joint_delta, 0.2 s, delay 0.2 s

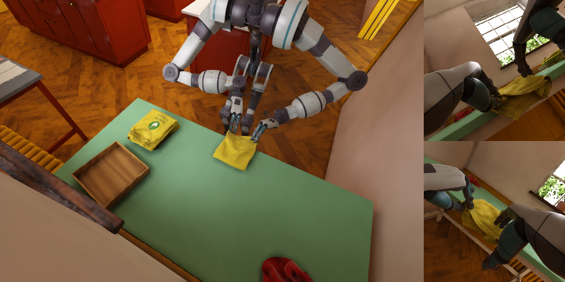R joints 65 26 -94 131 -18 -93 81, 461 115 23, 36 10 -93, 89 24 38, 101, tips 21 -3 153, 30 119 155, 6 119 155. L joints -5 60 -25 125 -94 -40 131, 502 259 27, 82 -22 -53, -51 15 -85, 0, tips 22 -45 154, 31 -64 155, 6 -64 154. Torso joints 485. Base. Camera 1233 352 974, -51 -26 -82, -48 88 2

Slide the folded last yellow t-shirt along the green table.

R500500500500500500500501t500500500i500499500m500499500 L497499496496479489516500t501482494i498513495m500503499 B500500500
